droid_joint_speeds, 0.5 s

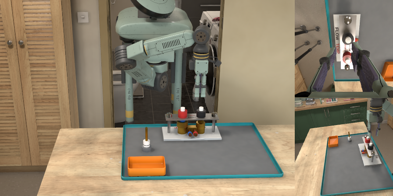R joints 34 122 -65 95 -54 108 -15, 607 180 206, 0 0 -100, 100 0 0, 36. Torso joints 580. Base. Camera 2307 -67 879, -92 1 -38, 2 100 0

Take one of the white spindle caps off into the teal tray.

[0.00, 0.00, 0.00, 0.00, 0.00, 0.00, 0.00, 0.70, 0.000, -0.002, 0.017, 0.024]
